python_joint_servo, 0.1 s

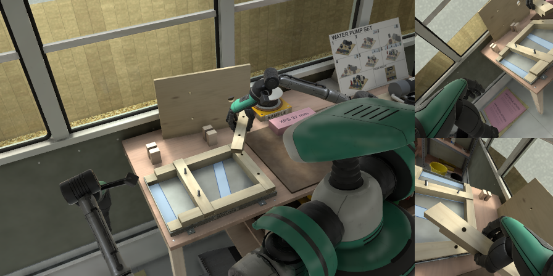R joints 94 52 -66 98 87 -73 6, 570 -156 136, -4 1 -100, 77 64 -2, 32, tips 15 22 124, 21 69 126, 4 69 125, -12 68 122, -27 67 109. L joints 99 89 -58 97 104 -86 -15, 463 440 222, -3 1 -100, -89 45 4, 80, tips 15 1 125, 21 -94 125, 4 -94 126, -13 -95 121, -28 -95 107. Torso joints 188. Base. Camera -221 646 950, 62 -50 -60, -66 -75 -6
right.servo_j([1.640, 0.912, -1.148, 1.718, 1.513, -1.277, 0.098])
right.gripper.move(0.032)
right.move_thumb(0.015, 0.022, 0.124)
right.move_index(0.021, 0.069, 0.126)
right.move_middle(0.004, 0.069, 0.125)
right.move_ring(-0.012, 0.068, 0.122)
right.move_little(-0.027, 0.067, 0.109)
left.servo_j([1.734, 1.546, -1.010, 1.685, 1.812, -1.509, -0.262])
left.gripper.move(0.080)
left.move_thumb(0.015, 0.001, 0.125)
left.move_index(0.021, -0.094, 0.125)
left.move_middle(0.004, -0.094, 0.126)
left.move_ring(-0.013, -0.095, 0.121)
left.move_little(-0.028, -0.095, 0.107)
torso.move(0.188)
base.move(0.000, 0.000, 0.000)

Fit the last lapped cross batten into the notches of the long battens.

right.servo_j([1.642, 0.729, -1.161, 1.649, 1.492, -1.276, 0.083])
right.gripper.move(0.017)
right.move_thumb(0.015, 0.053, 0.114)
right.move_index(0.021, 0.052, 0.121)
right.move_middle(0.005, 0.062, 0.123)
right.move_ring(-0.013, 0.065, 0.121)
right.move_little(-0.027, 0.065, 0.109)
left.servo_j([1.734, 1.547, -1.009, 1.686, 1.814, -1.509, -0.262])
left.move_thumb(0.015, 0.002, 0.124)
left.move_little(-0.027, -0.095, 0.107)
